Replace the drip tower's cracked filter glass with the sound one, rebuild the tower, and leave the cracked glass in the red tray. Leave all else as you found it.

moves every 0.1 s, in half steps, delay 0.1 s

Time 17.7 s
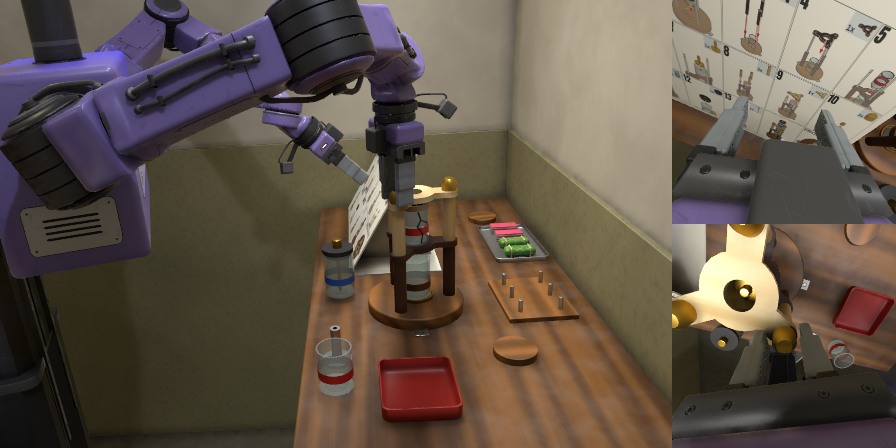C521 R520581479500600500531500405036e494511400 L508593562569571516523500403080e409507586

R500500500500662500500
R498500499500662500500
R498500499499662502500
R500500500499662502500
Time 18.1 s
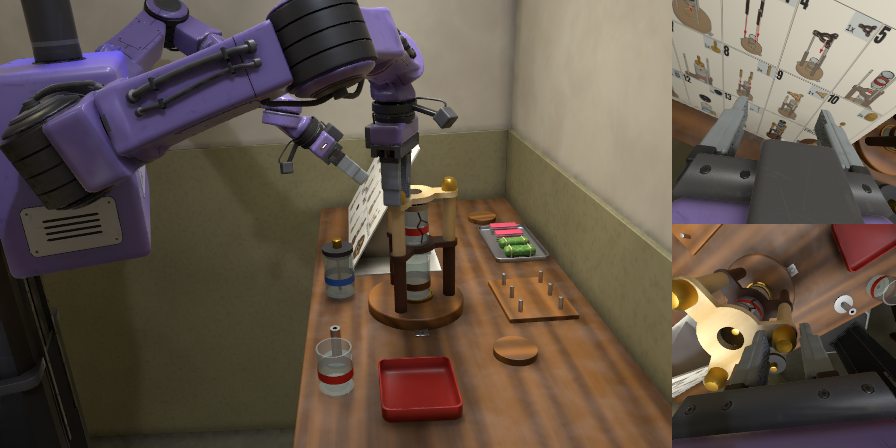C521 R520581479500600500448500415036e495512400 L508593562569571516523500403080e409507586

R500500500499662502500
R500500500500662500500
R500500500500654500500
R500500500500614500500
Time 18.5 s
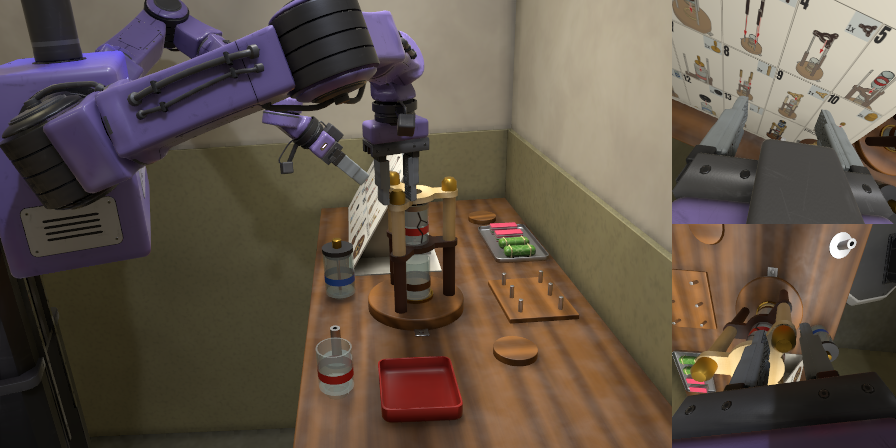C521 R520581479500600500401500484036e495513400 L508593562569571516523500403080e409507586

R500500500500560500476
R500500500500482500500
R500500500500416500500
R498500499500370500500
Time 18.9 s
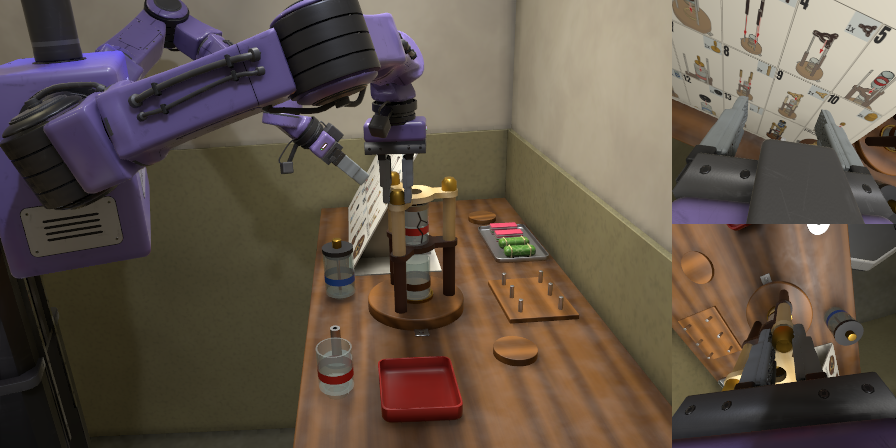C521 R520581479500600500400500505023e495514399 L508593562569571516523500403080e409507586

R498500499500348500500
R498500499500342500500
R498500499500338500500
R500500500500338500500
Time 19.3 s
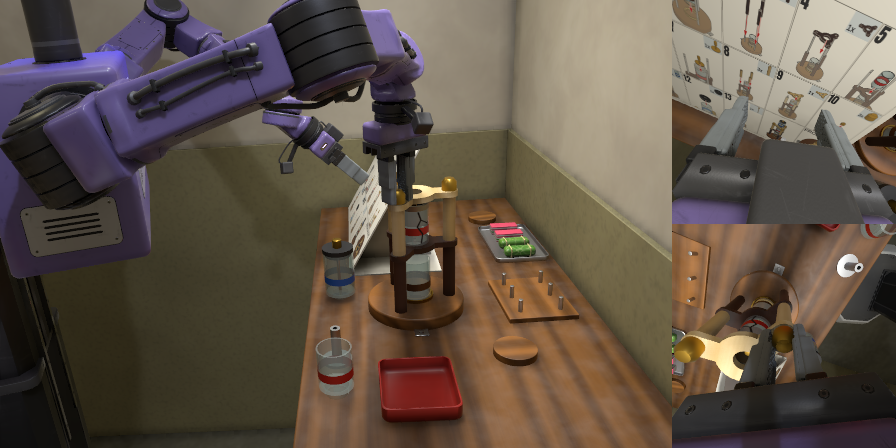C521 R520581479500600500421500439023e495513400 L508593562569571516523500403080e409507586

R500500500500338500500
R500500500500338500500
R500500500500338500500
R500500500500338500500
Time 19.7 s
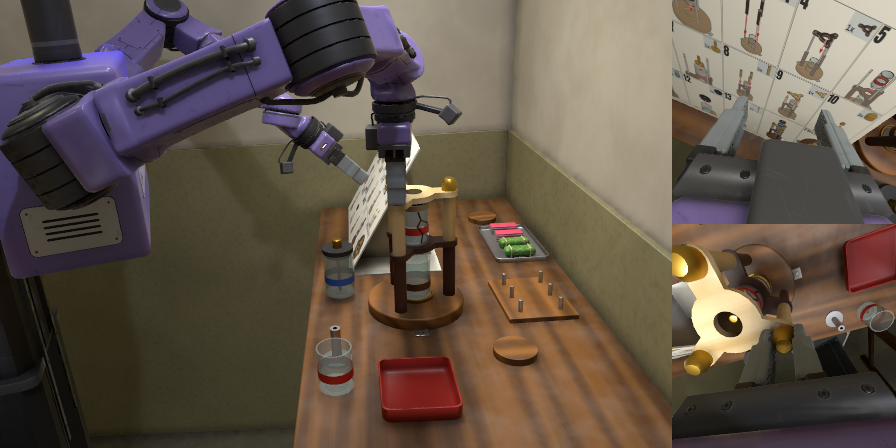C521 R520581479500600500495500400023e495512400 L508593562569571516523500403080e409507586

R500500500500338500500
R500500500501336498500
R499500502501336498500
R499500502501336498500
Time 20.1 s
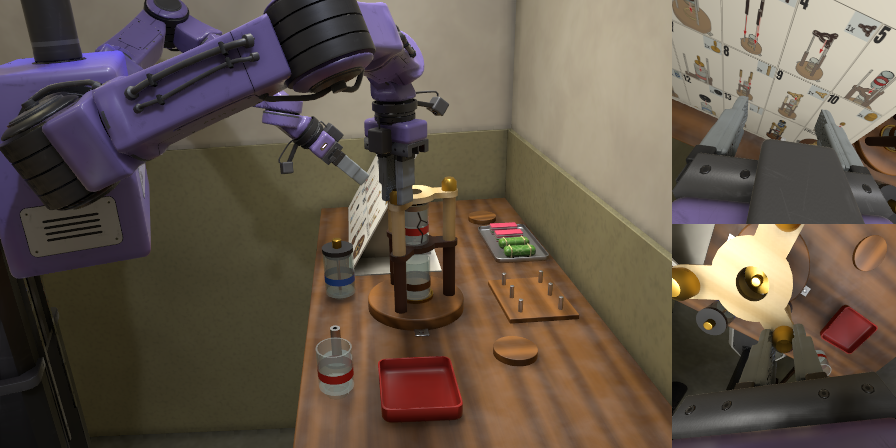C521 R520581479500600500573500432023e494511400 L508593562569571516523500403080e409507586

R499500502500338500500
R499500502500338500500
R499500502502338501500
R499500502502338501500
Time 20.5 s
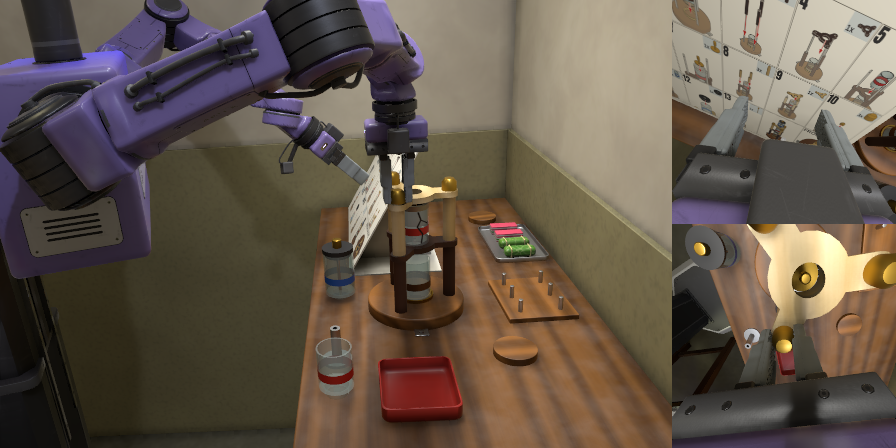C521 R520581479500600500597500522023e494510401 L508593562569571516523500403080e409507586

R499500502502338501500
R499500502502338501500
R499500502502336501500
R499500502502336501500
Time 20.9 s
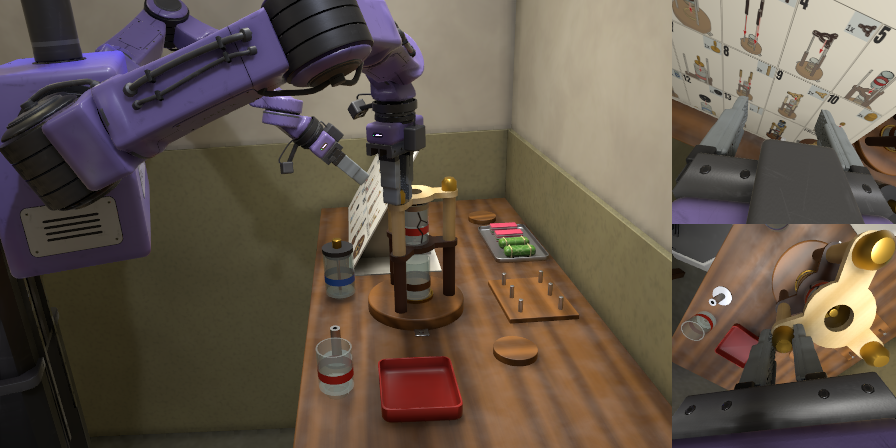C521 R520581479500600500556500583023e494509401 L508593562569571516523500403080e409507586

R497500500502336501500
R497500500500338500500
R497500500500346500500
R497500500500386500500
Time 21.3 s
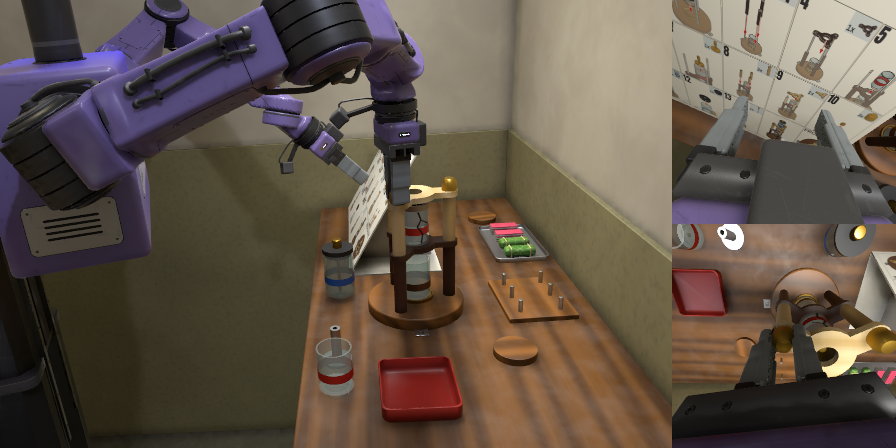C521 R520581479500600500472500596023e494509401 L508593562569571516523500403080e409507586

hold
R497500500500470500500
hold
hold
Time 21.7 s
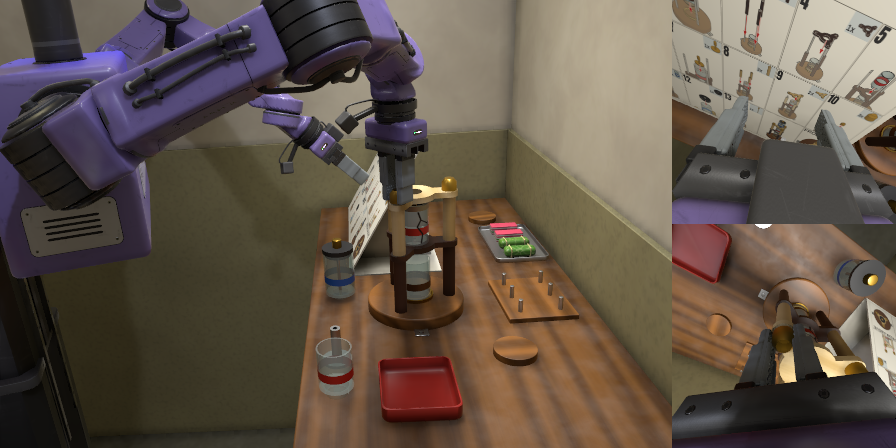C521 R520581479500600500438500578023e493508401 L508593562569571516523500403080e409507586

hold
hold
R497500500500550500513
R497500500500598500500
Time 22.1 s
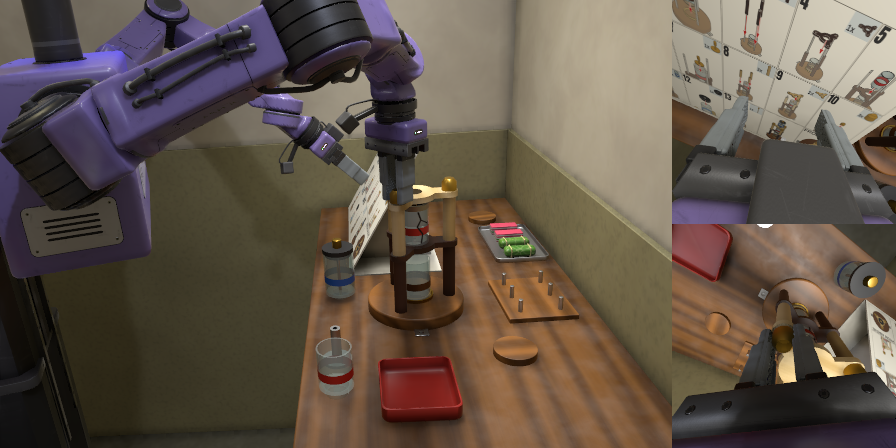C521 R520581479500600500437500578024e493508401 L508593562569571516523500403080e409507586

R500500500500638500500
R501500498500654500500
R501500498502660501500
R500500500502662501500
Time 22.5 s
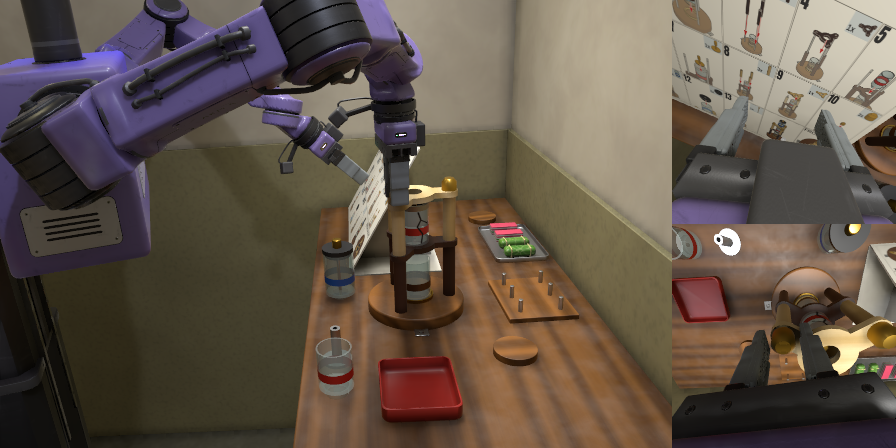C521 R520581479500600500501500600036e494509401 L508593562569571516523500403080e409507586

R500500500500662500500
R500498500500662500500
R500498500500662500500
R500500500500662500500
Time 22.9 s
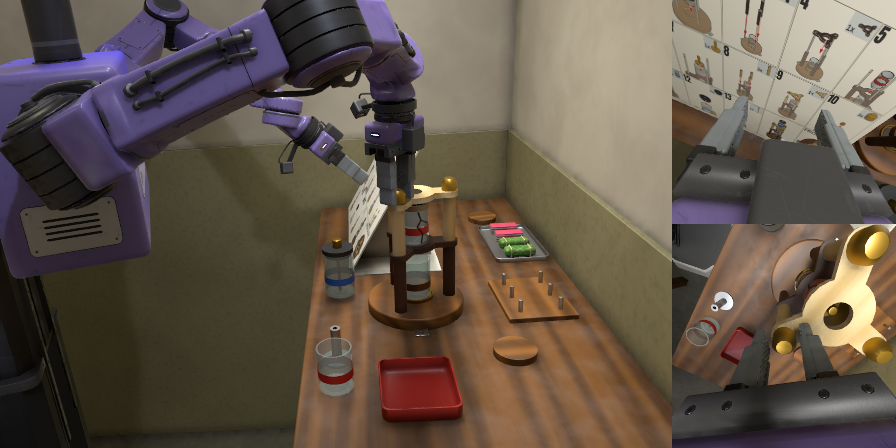C521 R520581479500600500577500564036e494509401 L508593562569571516523500403080e409507586

R500500500500662500500
R500500500500662500500
R500500500500662500500
R498500499500662500500
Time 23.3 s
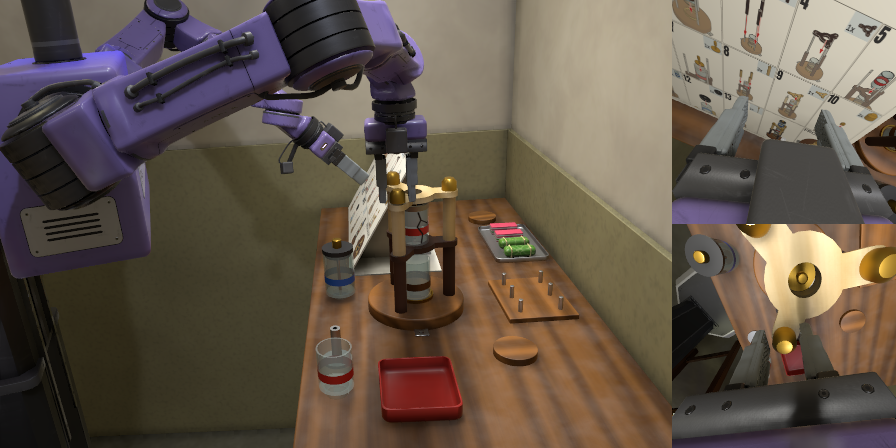C521 R520581479500600500599500483036e494510401 L508593562569571516523500403080e409507586

R498500499500662500500
R500500500500662500500
R500500500500662500500
R500500500500662500500
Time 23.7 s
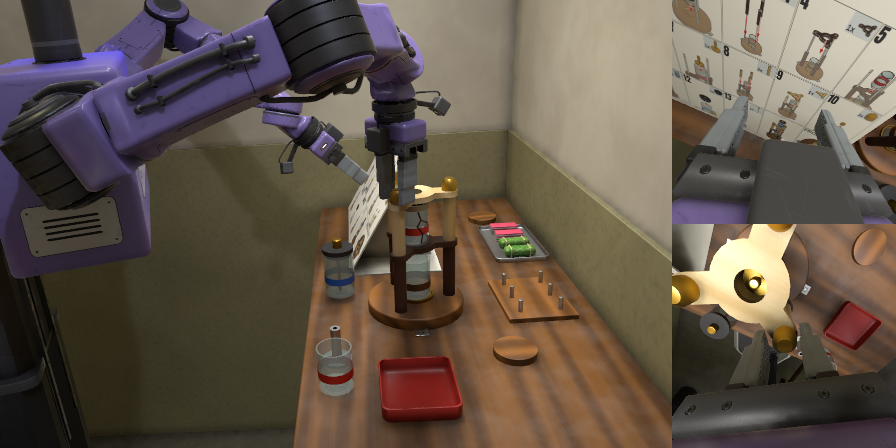C521 R520581479500600500542500409036e494511400 L508593562569571516523500403080e409507586

R500500500500664500500
R500500500500664500500
R500500500500662500500
R500500500500662500500
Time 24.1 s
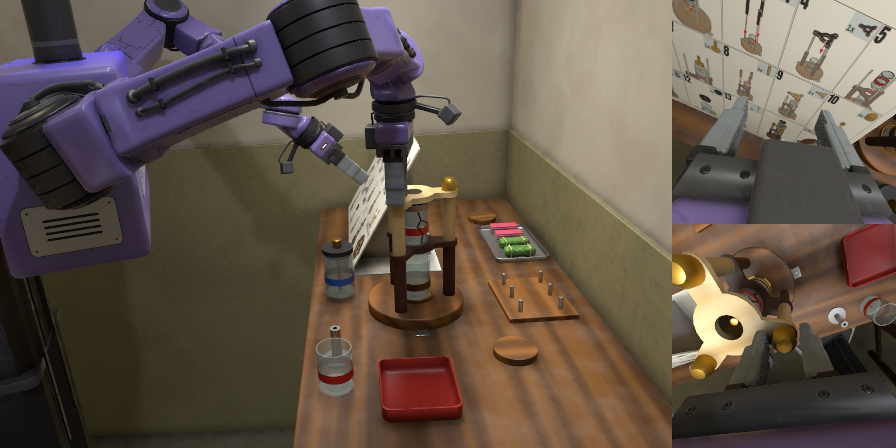C521 R520581479500600500467500406036e495512400 L508593562569571516523500403080e409507586

R500500500500662500500
R498500499500662500500
R498500499499662502500
R498500499500654500500e500500500
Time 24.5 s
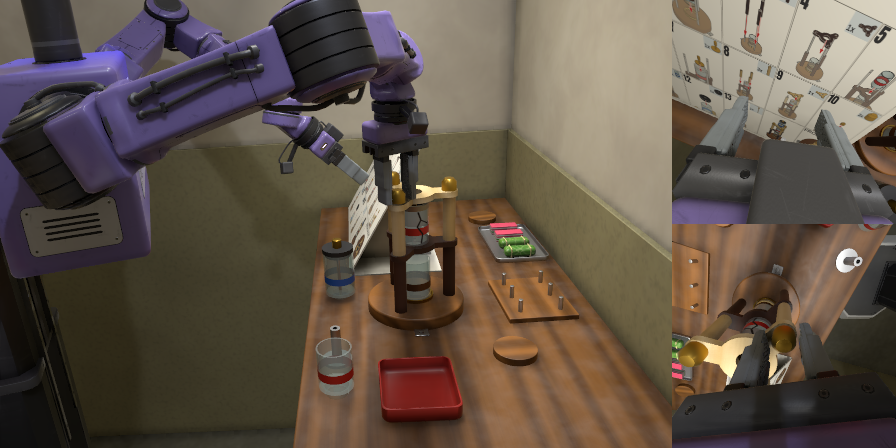C521 R520581479500600500407500464036e495513400 L508593562569571516523500403080e409507586

R500500500500614500500
R500500500500560500476
R500500500500482500500
R500498500500416500500
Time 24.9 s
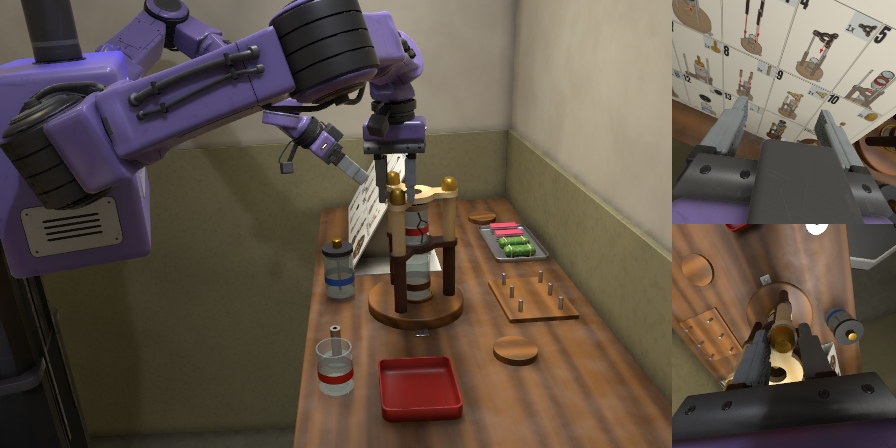C521 R520581479500600500402500520024e495513400 L508593562569571516523500403080e409507586

R497498500500370500500
R498498499500348500500
R498498499500340500500
R500498500500338500500
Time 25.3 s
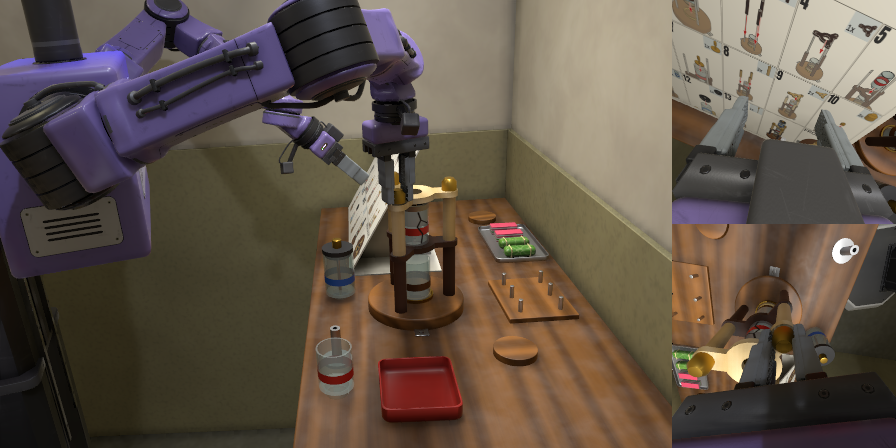C521 R520581479500600500415500448023e495512400 L508593562569571516523500403080e409507586

R500498500500338500500
R500498500500338500500
R500498500500338500500
R500498500500338500500
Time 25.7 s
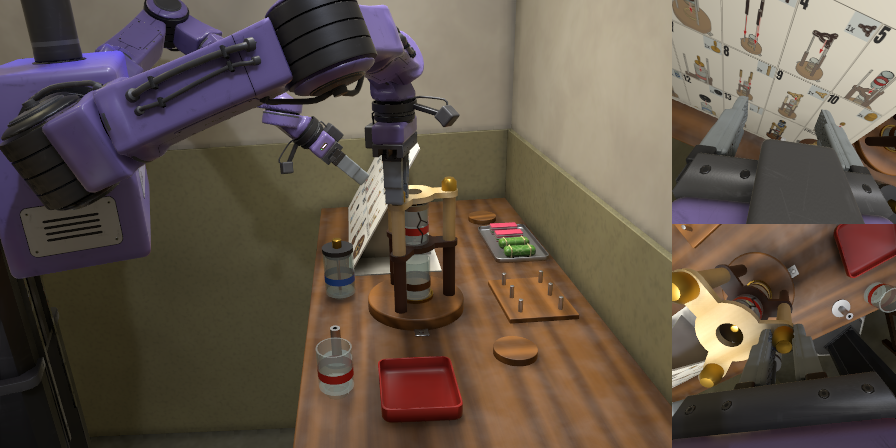C521 R520581479500600500474500403023e495511400 L508593562569571516523500403080e409507586

R499498502500338500500
R499498502500338500500
R499498502500338500500
R499498502500336500500
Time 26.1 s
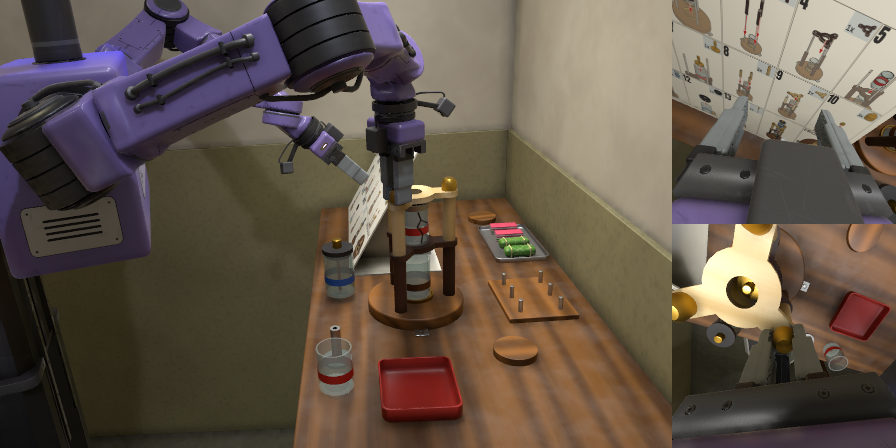C521 R520581479500600500557500418023e494511400 L508593562569571516523500403080e409507586

R499498502500336500500
R499498502500336500500
R499498502500338500500
R499498502500338500500
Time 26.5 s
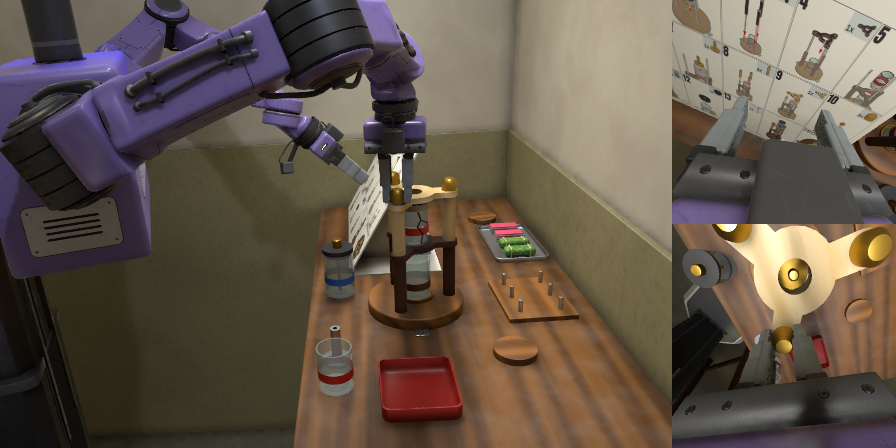C521 R520581479500600500600500490023e494510401 L508593562569571516523500403080e409507586

R499498502500338500500
R499498502500338500500
R499498502500338500500
R499498502500338500500
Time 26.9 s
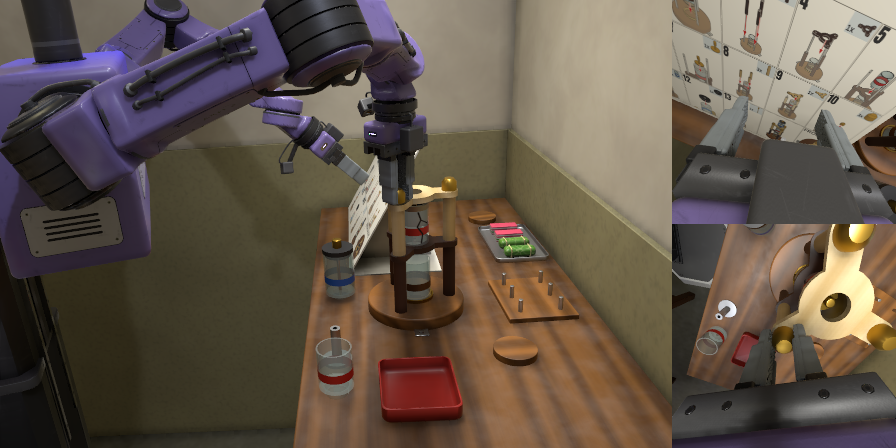C521 R520581479500600500572500569023e494509401 L508593562569571516523500403080e409507586

R499498502500338500500
R499498502500338500500
R499498502500338500500
R497498500500344500500
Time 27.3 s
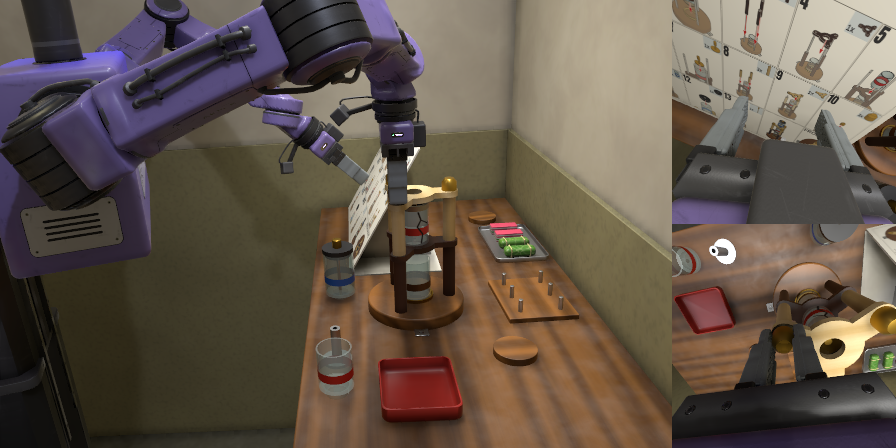C521 R520581479500600500494500600023e494509401 L508593562569571516523500403080e409507586

R497498500500384500500
hold
hold
hold
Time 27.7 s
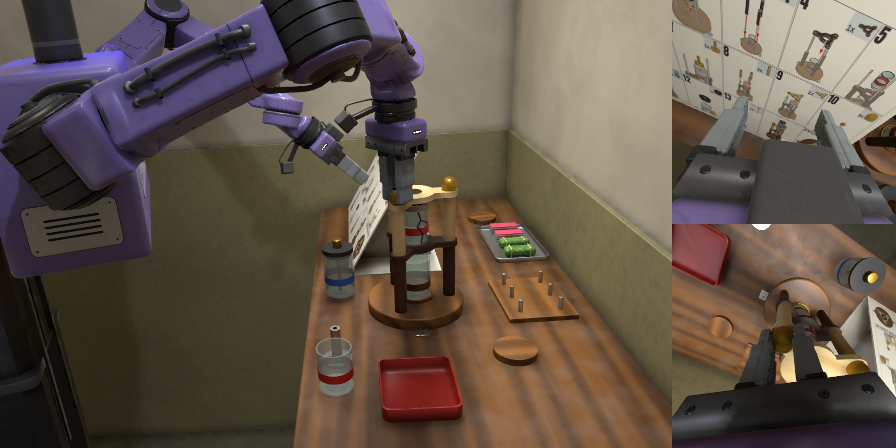C521 R520581479500600500439500579023e493508401 L508593562569571516523500403080e409507586

hold
hold
R497498500502548501513
R497498500502596501500
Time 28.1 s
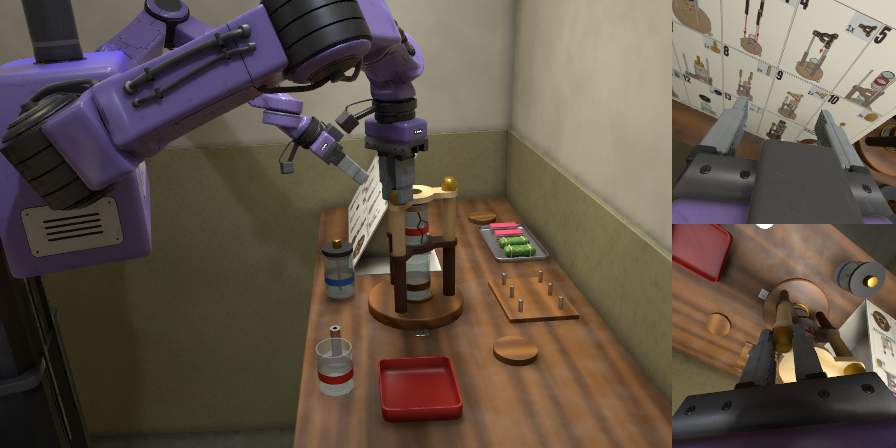C521 R520581479500600500437500578023e493508401 L508593562569571516523500403080e409507586

R497500500500638500500
R500502500500654500500
R501502498500660500500
R503500500500662500500
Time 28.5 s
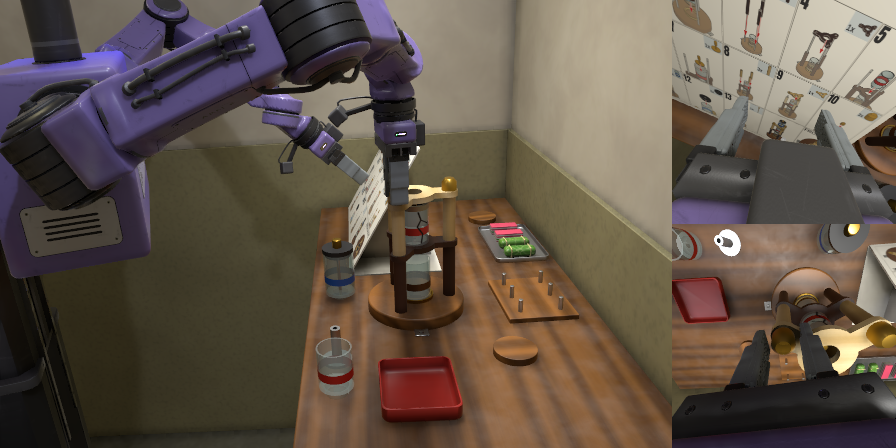C521 R520581479500600500501500600036e494509401 L508593562569571516523500403080e409507586

R500498500500662500500
R500498500500662500500
R500500500500662500500
R500500500500662500500
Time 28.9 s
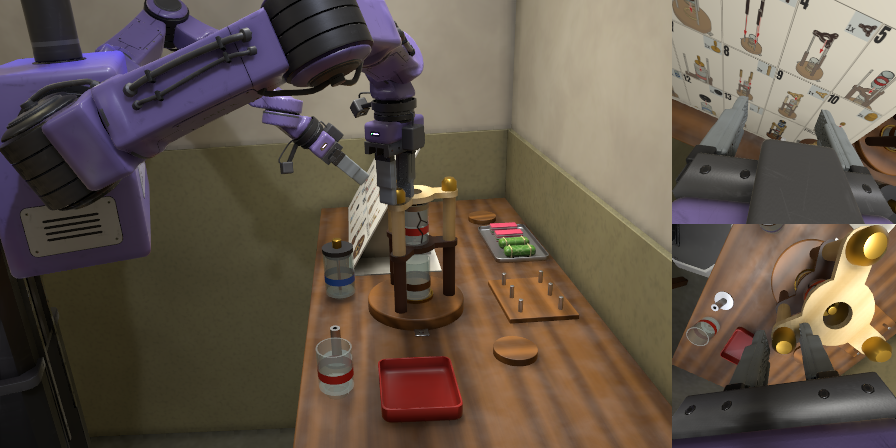C521 R520581479500600500577500564036e494509401 L508593562569571516523500403080e409507586

R500500500500662500500
R500500500500662500500
R500500500500662500500
R498500499500662500500
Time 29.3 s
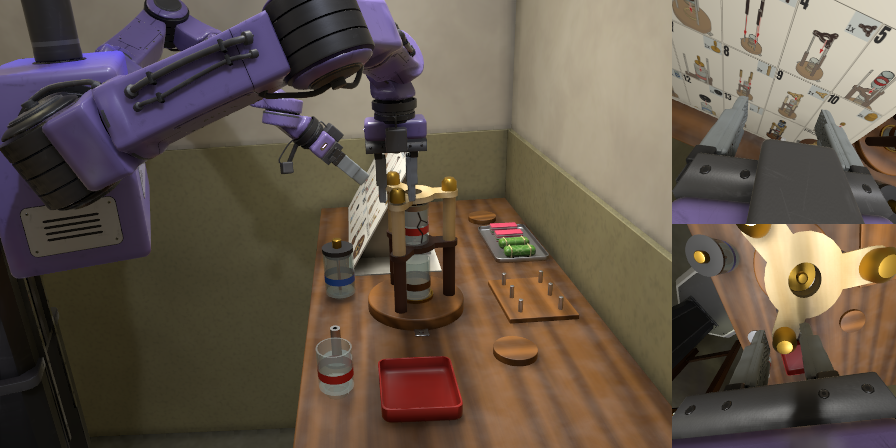C521 R520581479500600500599500483036e494510401 L508593562569571516523500403080e409507586

R498500499500662500500
R498500499500662500500
R500500500500662500500
R500500500500662500500
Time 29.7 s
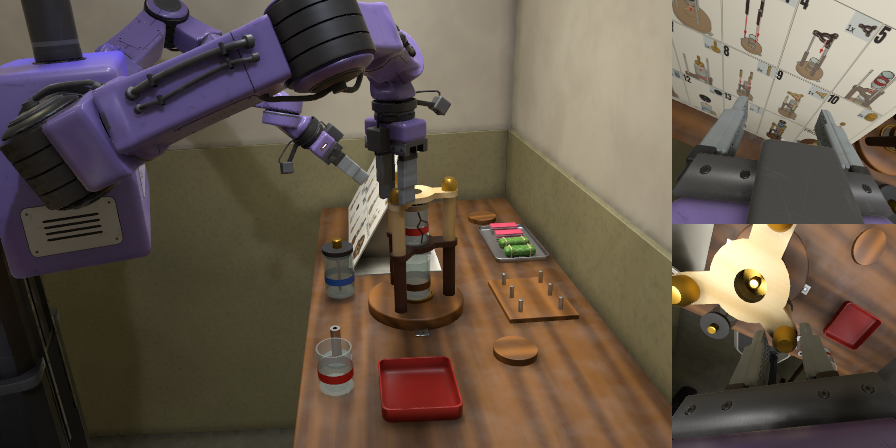C521 R520581479500600500551500414036e494511400 L508593562569571516523500403080e409507586

R500500500500662500500
R500500500500664500500
R500500500500664500500
R500500500500662500500
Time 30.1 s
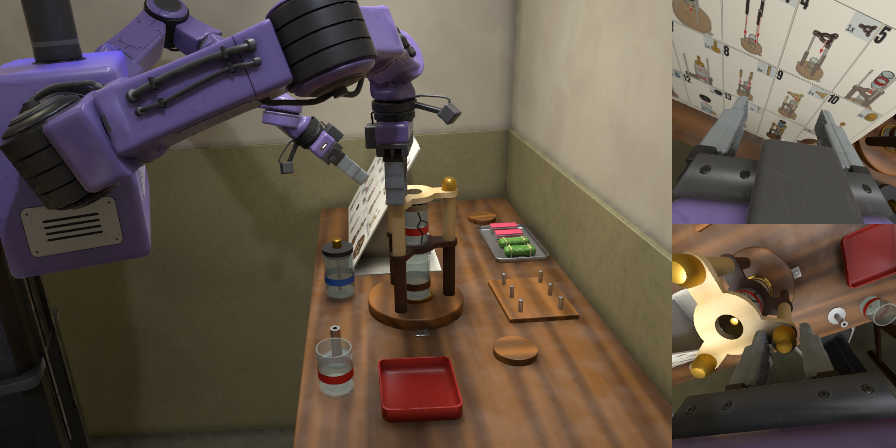C521 R520581479500600500457500410036e495512400 L508593562569571516523500403080e409507586

R500500500500662500500
R500500500500662500500
R500500500499662502500
R498500499499654502500
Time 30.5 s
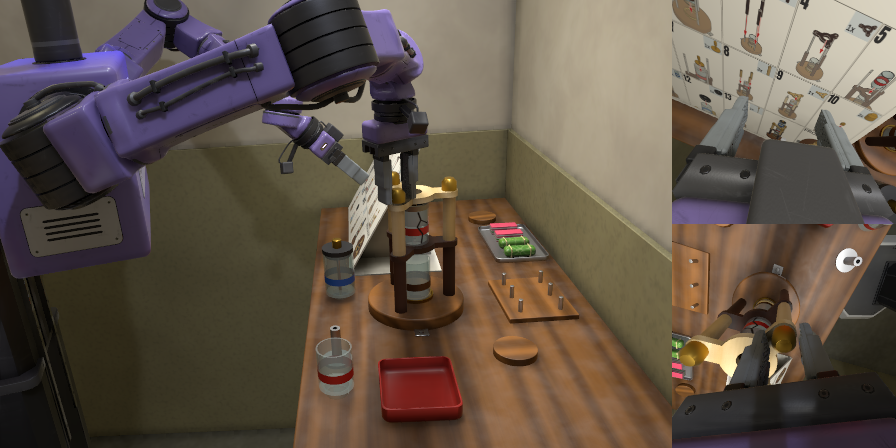C521 R520581479500600500407500464036e495513400 L508593562569571516523500403080e409507586

R500498500500614500500
R500500500500560500476
R500500500500482500500
R498500499500418500500
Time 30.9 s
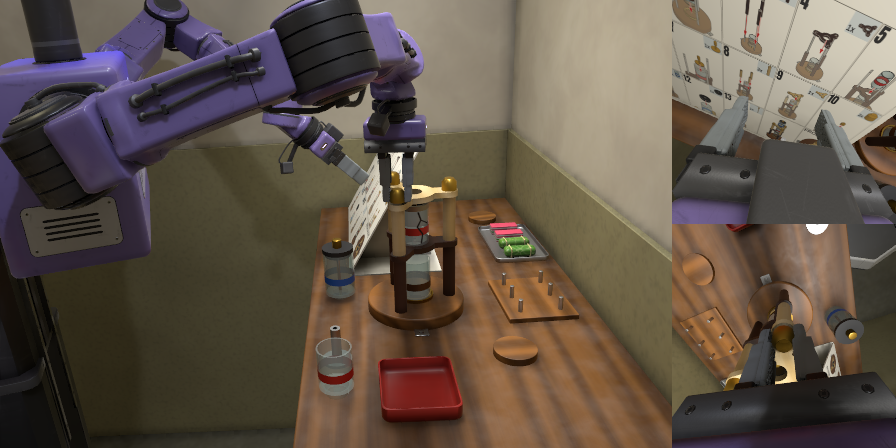C521 R520581479500600500402500520024e495514400 L508593562569571516523500403080e409507586

R498500499500374500500
R498500499500352500500
R498500499500344500500
R498500499500342500500
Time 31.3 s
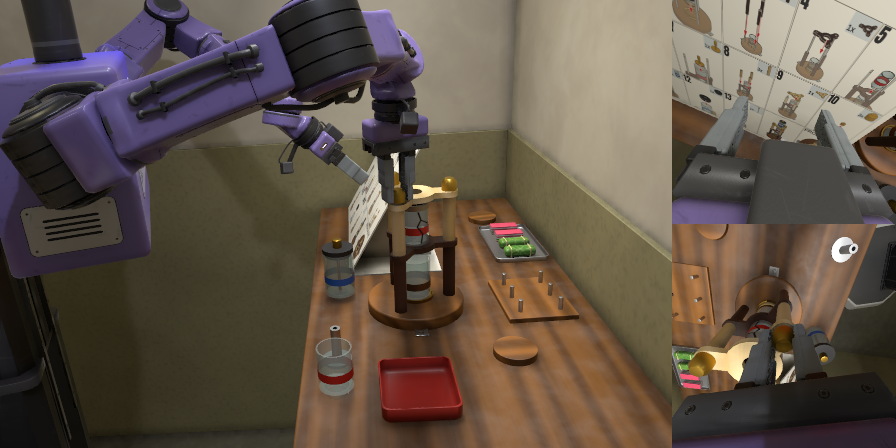C521 R520581479500600500409500459023e495513400 L508593562569571516523500403080e409507586

R500500500500342500500
R500500500500342500500
R500500500500342500500
R500500500500342500500
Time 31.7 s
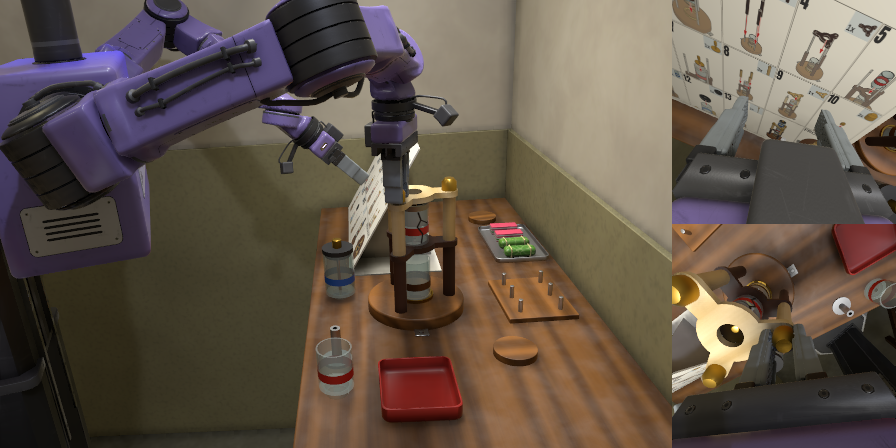C521 R520581479500600500470500404023e495512400 L508593562569571516523500403080e409507586

R500500500500342500500
R500500500500342500500
R500500500500342500500
R500500500500342500500
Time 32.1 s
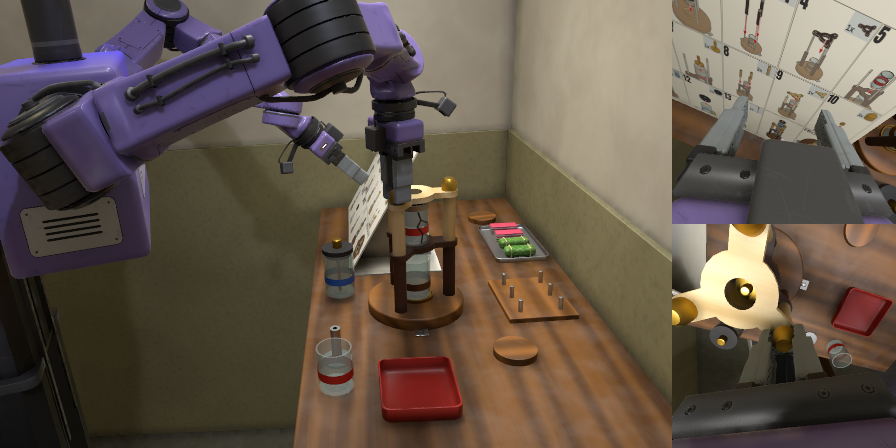C521 R520581479500600500552500414023e494511400 L508593562569571516523500403080e409507586

R499500502500342500500
R499500502500342500500
R499500502500342500500
R499500502500340500500
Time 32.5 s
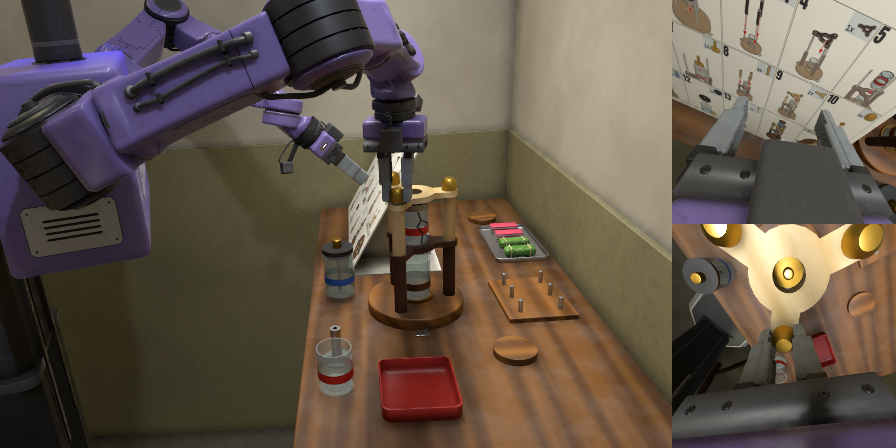C521 R520581479500600500598500482023e494510400 L508593562569571516523500403080e409507586

R499500502500340500500
R499500502500342500500
R499500502500342500500
R499500502500342500500
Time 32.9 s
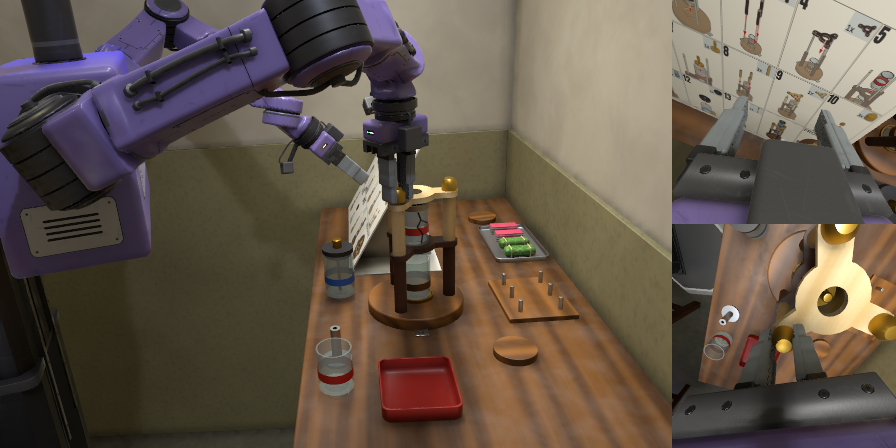C521 R520581479500600500579500562023e494509401 L508593562569571516523500403080e409507586

R499500502500342500500
R497500500500342500500
R497500500500342500500
R497500500500350500500
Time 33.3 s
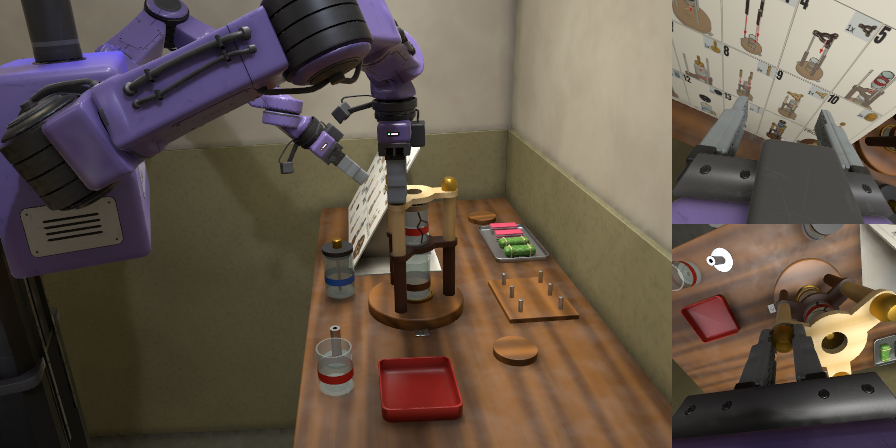C521 R520580479500600500506500600023e494509401 L508593562569571516523500403080e409507586

R497496500500388500500
R497494500500434500500
hold
hold
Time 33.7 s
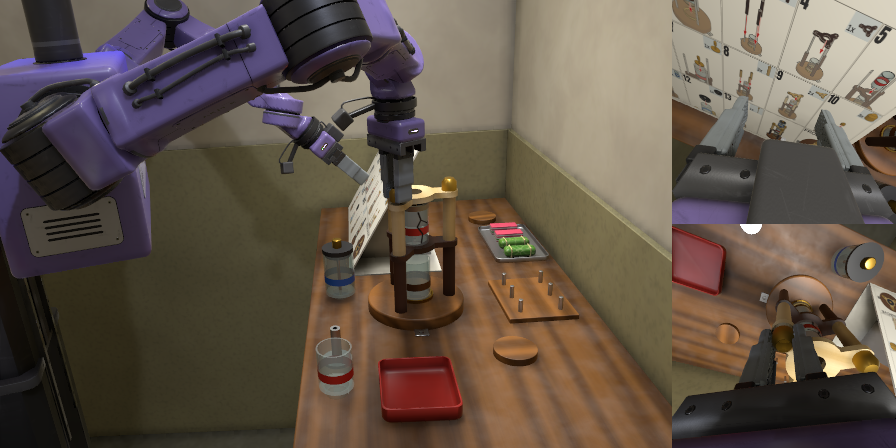C521 R520580479500600500451500587023e493508401 L508593562569571516523500403080e409507586

hold
hold
hold
R498480499
R496462495
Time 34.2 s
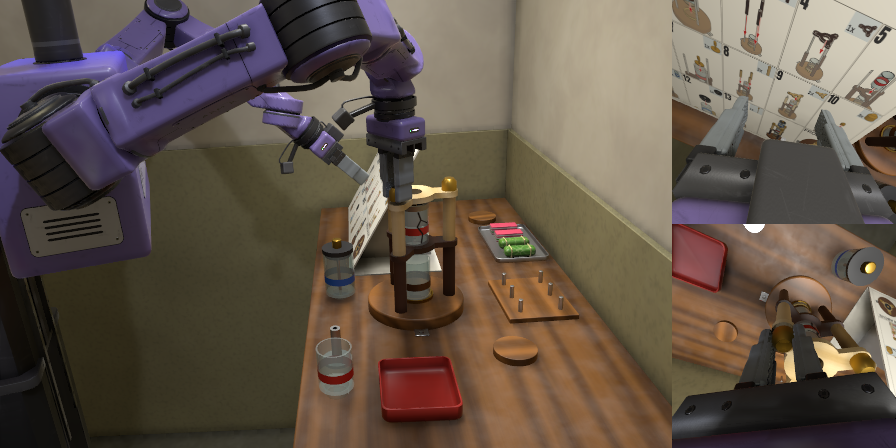C521 R520580479500600500449500586023e493508401 L508593562569571516523500403080e409507586

R488452466
R478462433500504500500
R473502411500518500500
R472548408499540502500
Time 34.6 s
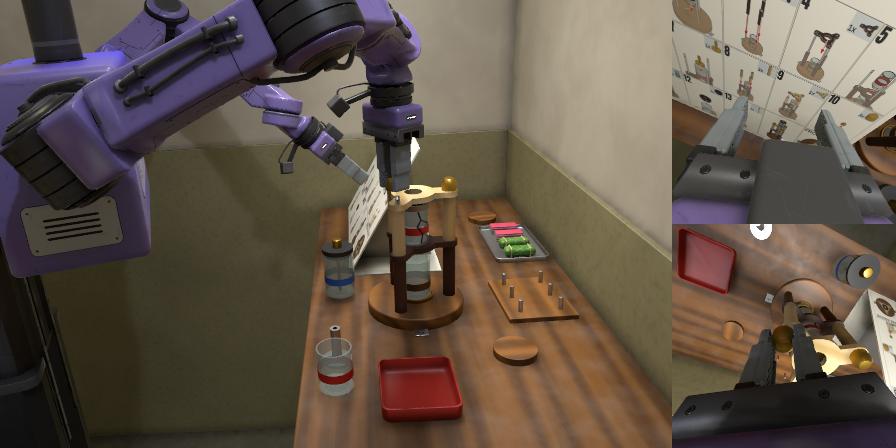C521 R518574473501600500450500586023e492505396 L508593562569571516523500403080e409507586

R477596422499578502500
R482628441500614503500
R486654456500640500500
R487668465500650500500
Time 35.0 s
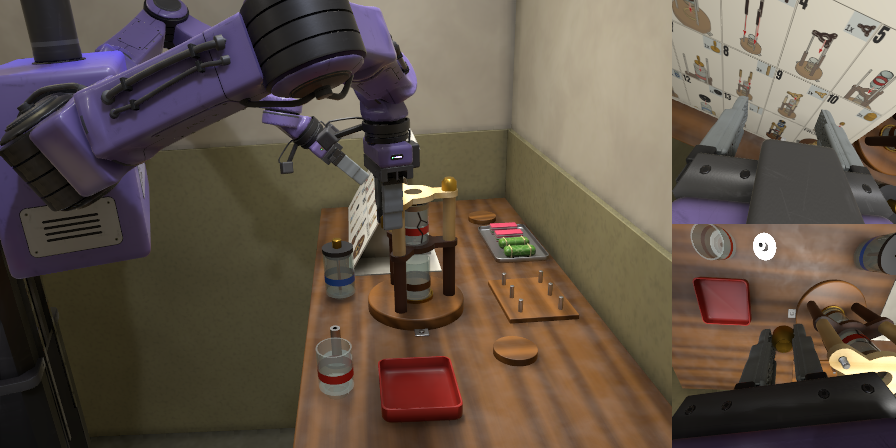C521 R515588462500600500489500599023e491509385 L508593562569571516523500403080e409507586

R487672467500646500500
R489666471500634500500
R493656480500596500500
R494644488501556498500
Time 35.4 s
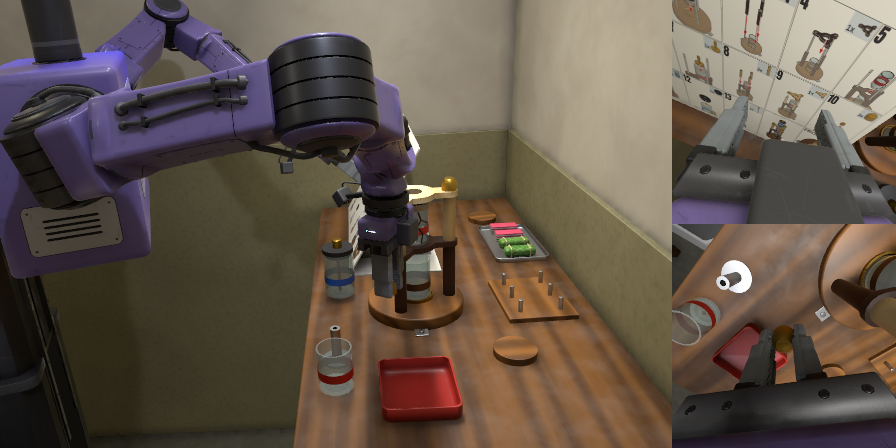C521 R513614457499600499561501580023e495522383 L508593562569571516523500403080e409507586

R496618495
R497592498
R500564500
R500546500
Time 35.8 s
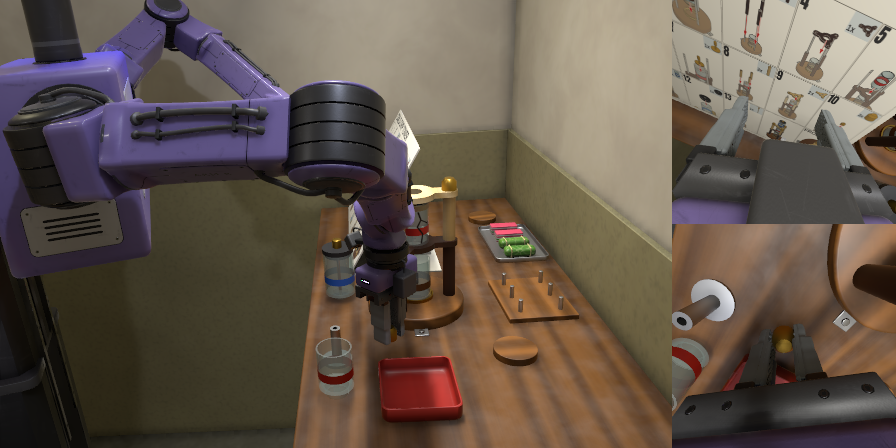C521 R513632456500600500573500569023e496533386 L508593562569571516523500403080e409507586

R500528500
hold
hold
hold
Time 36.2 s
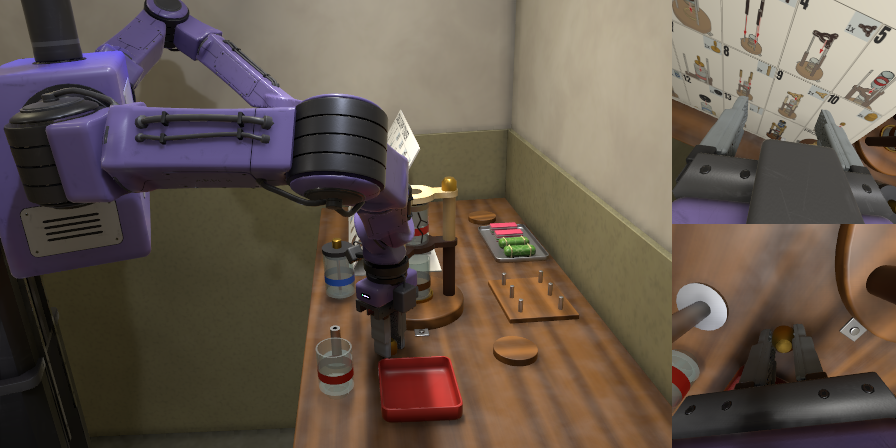C521 R513637456500600500573500569023e497536387 L508593562569571516523500403080e409507586

hold
R501498498500500500519
hold
hold
R500500500
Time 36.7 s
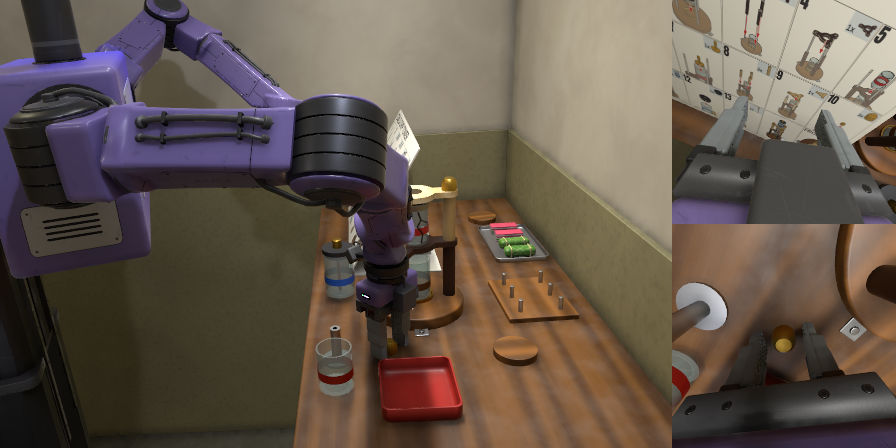C521 R513637456500600500573500569042e497536387 L508593562569571516523500403080e409507586

R500498500
R500482500
R500462500
R500428500
R500398503500504500500
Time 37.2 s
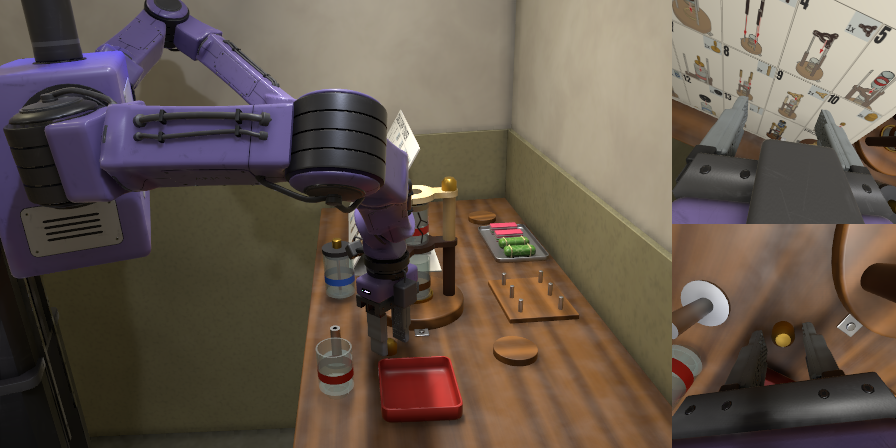C521 R513634456500600500573500569042e497535387 L508593562569571516523500403080e409507586

R508370509500526500500
R514354518500556500500
R524346531499594502500
R532342540499624502500
